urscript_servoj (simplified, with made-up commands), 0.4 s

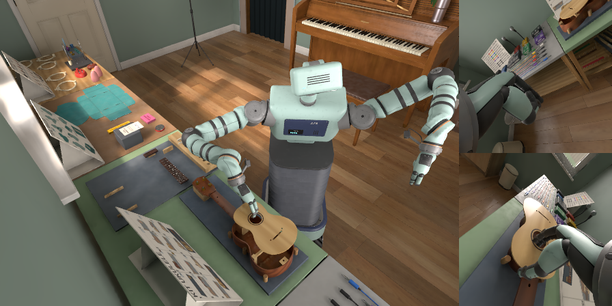R joints 70 76 -34 112 105 -79 36, 574 -213 112, -1 2 -100, 78 63 0, 55, tips 13 4 105, 20 70 105, 5 74 105. L joints 61 131 -36 124 135 -51 17, 472 354 202, -1 0 -100, -94 34 1, 0, tips 18 -37 68, 15 -41 105, 5 -37 62. Torso joints 90. Base. Camera 1260 -121 1003, -73 -16 -66, -15 99 -7
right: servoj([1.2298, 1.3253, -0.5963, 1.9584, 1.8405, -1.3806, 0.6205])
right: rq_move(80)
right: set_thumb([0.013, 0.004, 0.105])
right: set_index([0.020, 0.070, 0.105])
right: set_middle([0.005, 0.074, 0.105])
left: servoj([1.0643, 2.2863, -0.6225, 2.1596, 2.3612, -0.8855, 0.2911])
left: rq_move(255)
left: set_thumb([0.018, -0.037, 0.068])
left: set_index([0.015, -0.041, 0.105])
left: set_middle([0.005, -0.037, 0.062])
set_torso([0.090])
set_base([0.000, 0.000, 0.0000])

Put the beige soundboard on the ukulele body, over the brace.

right: servoj([1.2562, 1.2512, -0.6425, 1.8693, 1.7297, -1.3753, 0.6887])
right: rq_move(127)
right: set_thumb([0.014, 0.023, 0.104])
right: set_index([0.020, 0.062, 0.105])
right: set_middle([0.005, 0.063, 0.104])
left: servoj([1.0670, 2.2881, -0.6255, 2.1607, 2.3637, -0.8842, 0.2884])
left: set_thumb([0.019, -0.037, 0.068])
left: set_index([0.014, -0.041, 0.105])
